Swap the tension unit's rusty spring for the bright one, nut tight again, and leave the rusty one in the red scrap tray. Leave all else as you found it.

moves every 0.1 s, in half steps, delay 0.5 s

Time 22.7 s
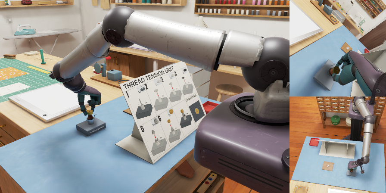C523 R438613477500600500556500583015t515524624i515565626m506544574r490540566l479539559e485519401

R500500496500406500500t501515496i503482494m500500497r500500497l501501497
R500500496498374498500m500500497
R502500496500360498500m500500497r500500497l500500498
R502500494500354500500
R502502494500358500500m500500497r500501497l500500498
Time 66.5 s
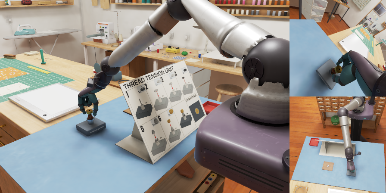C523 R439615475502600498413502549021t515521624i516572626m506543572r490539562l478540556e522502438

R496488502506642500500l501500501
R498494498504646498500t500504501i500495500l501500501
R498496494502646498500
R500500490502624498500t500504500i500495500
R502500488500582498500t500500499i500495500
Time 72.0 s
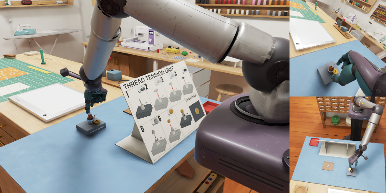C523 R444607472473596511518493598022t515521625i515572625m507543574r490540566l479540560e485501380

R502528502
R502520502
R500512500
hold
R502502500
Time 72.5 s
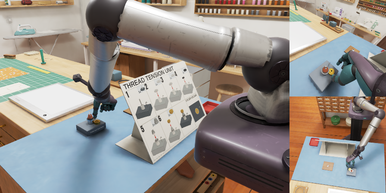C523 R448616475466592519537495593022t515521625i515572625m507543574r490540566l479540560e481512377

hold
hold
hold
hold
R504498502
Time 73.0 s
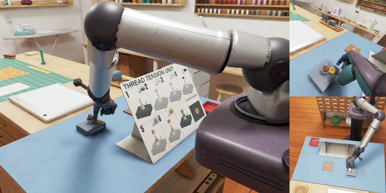C523 R448619475466592519538495592022t515521625i515572625m507543574r490540566l479540560e480515376

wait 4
R502502502
R500504504498502500500
R498508506
R498510506496500500500
R498510506496500500500
R498510506
R498510504496500500500
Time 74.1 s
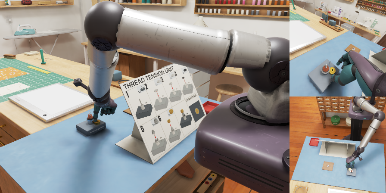C523 R448620475466592519538495592022t515521625i515572625m507543574r490540566l479540560e480515377

R498512504
R498512504
R498512504498500500500
R498510504
R498512502
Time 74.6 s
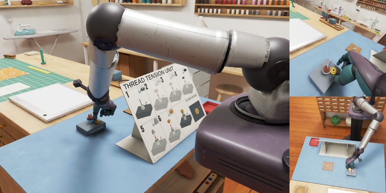C523 R447622476466592517538497592022t515521625i515572625m507543574r490540566l479540560e480516380

R498512502
R498512502
hold
R502498500
R504498500
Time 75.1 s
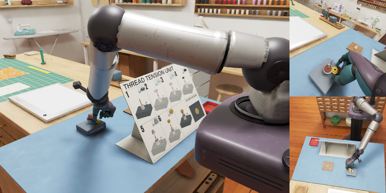C523 R446624477466593516538498592022t515521625i515572625m507543574r490540566l479540560e480517382

hold
hold
Rt500501499
hold
Rt500502500i500499500
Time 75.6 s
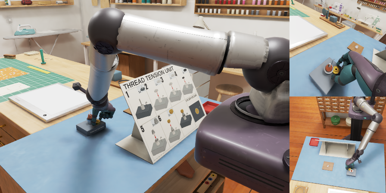C523 R446625477466593516538498592022t515521625i515572625m507543574r490540566l479540560e480518383

R502500500t500504500i500495500
hold
R500500498t500504500i500495500
Rt499504500i500495500
Ri500495500
R502500500t499504500i500495500
Rt500501499i500498499
Rt500506498i501494498m500500499r500500498l500500499
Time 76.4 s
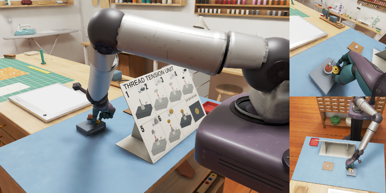C523 R446625477466593516538498592016t516525624i515568625m507543574r490540566l479540560e480519383

Rt501510497i502490497m500500497r500500497l500500497
Rt501511497i502489497l501500497
Rt501511498m500500497r500500497
Rt500507499i500493498m500500497r500500497l501501498
Rt500503500i500496499m500500497l500500498
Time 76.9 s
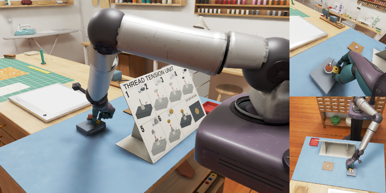C523 R446626477466593516538498592012t515527624i515565625m507543574r490540566l479540560e480519382

Rm500500497r500500497l500500498
Rt500504499m500500497r500501498l500500498
Rt500506499i501494499
Rt500507498i501493498m500501498r500501498l500501498
R504498500t500504499i501496499r500501499
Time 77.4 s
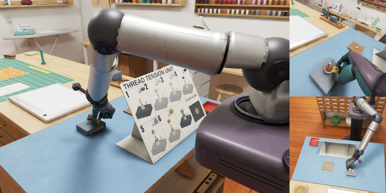C523 R446626477466593516538498592011t515528624i515565625m507544569r490540561l479540556e480519383

R508496500r500501499
R512494500m500500501r500501500l500500501
R516490500r500501501
R516488500
R514486500
R512488500
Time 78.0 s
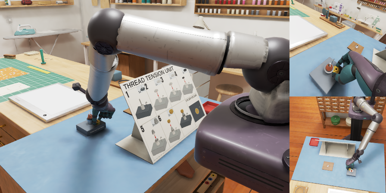C523 R446626477466593516538498592012t515528624i515565625m507545565r490541558l478541553e480519382

hold
hold
hold
R502498498
R504496488500496492500
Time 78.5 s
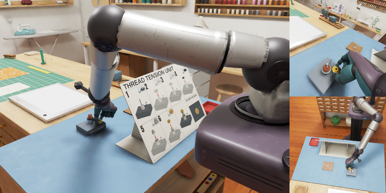C523 R448624477466593516538498592012t515528624i515565625m507544566r490542559l478541554e480517382

R503492476500492482500
R503490460501488474500
R501488448501486468500
R500490440501484464500
R498490436501482462500
R496494434501482460500
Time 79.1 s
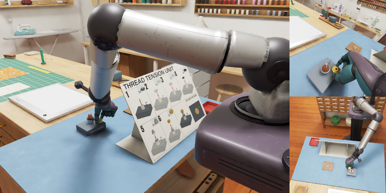C523 R449623475469594515537497593012t515528624i515565625m507544566r490542559l478541554e480516381

R492496432501480458500
R490498432501480456500
R488498434501480454500
R486500434503480452500
R486502434503480452500t501504499
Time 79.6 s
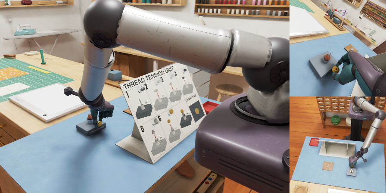C523 R449622464490598514525489596012t515528624i515565625m507544566r490542559l478541554e480513373

R484504432501478452500
R486504432501478452500
R486504432501478450500
R486506432501478450500
R486506434501478450500
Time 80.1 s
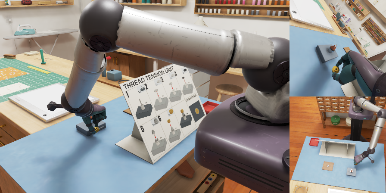C523 R447622451518597516508483598012t515528624i516565625m507544566r490542559l478541554e480515366

R486506432501478452500
R488506432503478452500
R488506432503478452500
R486508430501480452500
R486510432501480454500
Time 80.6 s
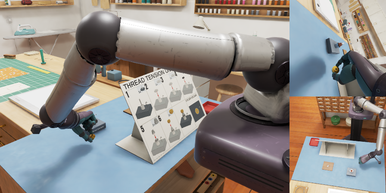C523 R445623439546586521487483598012t516528624i516565625m507544566r490542559l478541554e479520361

R486512432501480456500
R486516434501480458500
R486518436501482460500
R484522438501484462500
R484526442501484464500
